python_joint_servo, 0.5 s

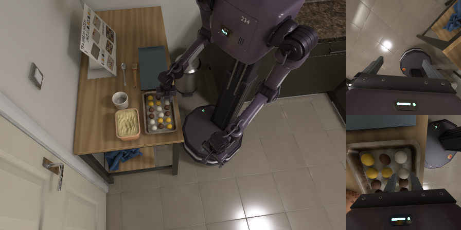R joints -20 0 -6 99 10 -79 120, 336 -200 845, 0 0 -100, -83 56 0, 38. L joints -5 -1 6 97 -18 -92 12, 423 240 911, 0 0 -100, 0 -100 0, 110. Torso joints 931. Base. Camera 824 379 2014, -33 -36 -87, -74 68 1
right.servo_j([-0.346, 0.004, -0.103, 1.724, 0.170, -1.379, 2.099])
right.gripper.move(0.038)
left.servo_j([-0.085, -0.016, 0.111, 1.685, -0.312, -1.602, 0.203])
left.gripper.move(0.110)
torso.move(0.931)
base.move(0.000, 0.000, 0.000)

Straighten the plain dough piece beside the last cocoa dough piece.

right.servo_j([-0.326, -0.014, -0.090, 1.641, 0.169, -1.313, 2.092])
left.servo_j([-0.086, -0.016, 0.112, 1.686, -0.313, -1.602, 0.203])
